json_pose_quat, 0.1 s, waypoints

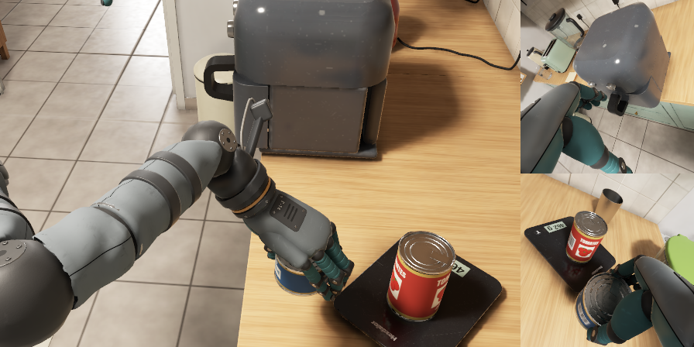R 377 -438 130, 15 8 -99, 44 -90 0, 75, tips 14 4 125, 21 96 127, 4 92 125, -12 94 122, -28 95 107. L 418 -21 359, 0 0 -100, -100 0 0, 96, tips 15 12 123, 21 -106 124, 4 -106 125, -13 -107 122, -28 -104 102. Camera 18 -768 697, 49 58 -65, 76 -65 0
{"right": {"position": [0.377, -0.438, 0.130], "rotation": [0.021, -0.971, -0.225, -0.082], "gripper": 0.075, "thumb": [0.014, 0.004, 0.125], "index": [0.021, 0.096, 0.127], "middle": [0.004, 0.092, 0.125], "ring": [-0.012, 0.094, 0.122], "little": [-0.028, 0.095, 0.107]}, "left": {"position": [0.418, -0.021, 0.359], "rotation": [0.000, 0.708, -0.707, -0.001], "gripper": 0.096, "thumb": [0.015, 0.012, 0.123], "index": [0.021, -0.106, 0.124], "middle": [0.004, -0.106, 0.125], "ring": [-0.013, -0.107, 0.122], "little": [-0.028, -0.104, 0.102]}}

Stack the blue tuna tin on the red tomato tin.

{"right": {"position": [0.390, -0.446, 0.146], "rotation": [0.019, -0.970, -0.226, -0.084], "gripper": 0.060, "thumb": [0.017, 0.018, 0.125], "index": [0.020, 0.090, 0.128], "ring": [-0.012, 0.095, 0.122]}, "left": {"rotation": [0.001, 0.708, -0.707, 0.000]}}
